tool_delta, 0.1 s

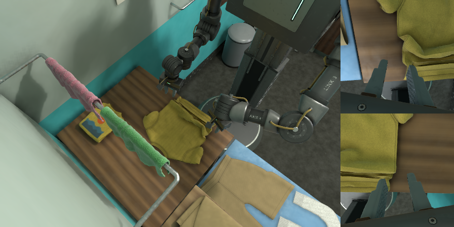R -21 1021 650, -7 100 -6, -89 -3 45, 32. L 193 1021 450, -8 100 -5, -52 0 85, 32. Base. Camera 1882, -2 89 46, 100 2 0

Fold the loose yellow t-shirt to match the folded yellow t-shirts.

R534511488500502488500 L532488488499502512500
